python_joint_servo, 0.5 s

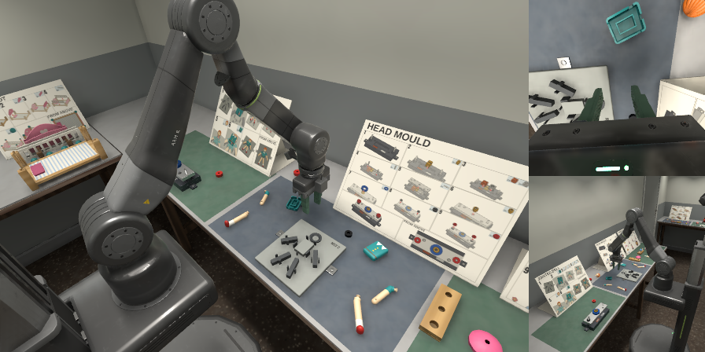R joints 7 48 92 0 40 -97, 532 -125 79, 0 0 -100, 100 -1 0, 44. Torso joints 484. Base. Camera 35 -532 687, 50 62 -60, 72 -69 -11
arm.servo_j([0.124, 0.839, 1.597, -0.005, 0.705, -1.686])
arm.gripper.move(0.044)
torso.move(0.484)
base.move(0.000, 0.000, 0.000)

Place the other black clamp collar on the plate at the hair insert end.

arm.servo_j([0.310, 0.955, 1.380, -0.004, 0.806, -1.872])
